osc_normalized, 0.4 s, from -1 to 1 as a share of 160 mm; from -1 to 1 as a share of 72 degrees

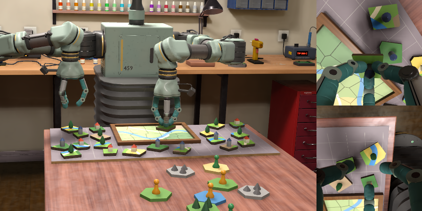R 323 -284 869, -2 0 -100, -85 52 2, 44, tips 0 -35 147, 24 14 147, -24 14 147. L 515 21 840, 0 1 -100, 98 -21 0, 10, tips 0 13 146, 11 -6 145, -11 -7 146. Base. Camera 2166 -373 1299, -95 21 -23, 21 98 3

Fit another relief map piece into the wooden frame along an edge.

[-0.040, 0.004, -0.173, 0.009, 0.003, 0.218, 0.49, 0.000, 0.020, -0.003, -0.007, -0.001, -0.001, 0.007, 0.000, -0.001, -0.204, -0.463, -0.019, -0.001, -0.004, 0.361, 1.00, 0.000, -0.006, -0.003, 0.000, 0.000, 0.000, 0.006, 0.004, -0.004, 0.000, 0.000, 0.000]
